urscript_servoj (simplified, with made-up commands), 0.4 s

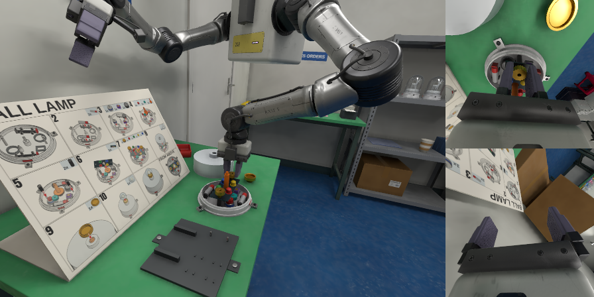R joints 67 -12 -49 55 49 -69 41, 661 185 402, 34 55 -76, -24 83 50, 94. L joints 32 59 -81 117 44 -68 104, 301 283 71, -1 0 -100, -64 77 1, 25. Torso joints 560. Base. Camera 654 778 380, -49 -79 -36, -86 51 7
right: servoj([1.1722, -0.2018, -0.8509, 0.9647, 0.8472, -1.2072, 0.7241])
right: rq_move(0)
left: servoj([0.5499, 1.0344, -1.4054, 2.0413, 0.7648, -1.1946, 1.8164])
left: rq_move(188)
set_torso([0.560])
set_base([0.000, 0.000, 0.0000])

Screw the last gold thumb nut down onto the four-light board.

right: servoj([1.1731, -0.2019, -0.8505, 0.9639, 0.8475, -1.2074, 0.7236])
left: servoj([0.6326, 1.0423, -1.5057, 2.0368, 0.7737, -1.1528, 1.4460])
left: rq_move(203)
set_base([0.000, 0.000, 0.0002])
